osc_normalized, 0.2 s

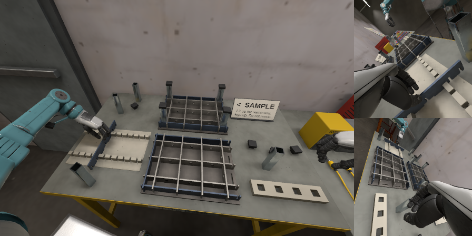R 462 -318 225, 0 1 -100, 50 87 1, 13, tips 15 33 124, 21 61 125, 5 60 125. L 415 490 71, 1 -5 -100, -21 98 -6, 12, tips 15 -34 124, 21 -61 125, 4 -60 125. Base. Head 18 44. Camera 118 26 607, 68 23 -70, 32 -95 0

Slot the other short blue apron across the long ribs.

[0.000, 0.000, 0.000, 0.000, 0.000, 0.000, 0.74, 0.000, 0.000, 0.000, 0.000, 0.000, 0.000, 0.000, 0.000, 0.000, -0.003, 0.007, -0.052, 0.000, 0.000, 0.000, 0.77, 0.000, 0.000, 0.000, 0.000, 0.000, 0.000, 0.000, 0.000, 0.000, 0.000, 0.000, 0.000, 0.000, 0.000]
